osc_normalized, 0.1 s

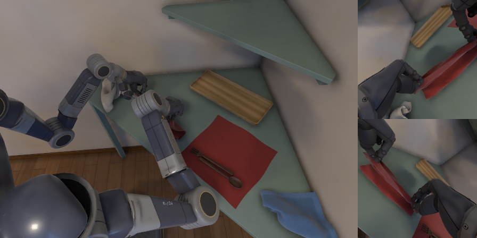R 491 -24 100, 0 0 -100, 98 20 0, 0, tips 15 36 125, 24 50 125, 5 50 125, -10 43 56, -22 42 51. L 513 162 86, 0 0 -100, -98 21 0, 0, tips 15 -45 123, 25 -46 124, 5 -47 126, -10 -43 56, -22 -42 51. Base. Camera 158 -403 776, 42 42 -81, 66 -75 -5

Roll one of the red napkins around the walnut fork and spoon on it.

[-0.047, 0.001, -0.019, -0.002, -0.033, 0.007, 1.00, 0.000, 0.000, 0.000, 0.000, 0.000, 0.000, 0.000, 0.000, 0.000, 0.000, 0.000, 0.000, 0.000, 0.000, 0.000, -0.043, 0.000, -0.016, -0.008, -0.029, 0.000, 1.00, 0.000, 0.000, 0.000, 0.000, 0.000, 0.000, 0.000, 0.000, 0.000, 0.000, 0.000, 0.000, 0.000, 0.000, 0.000, 0.000, 0.000, 0.000]
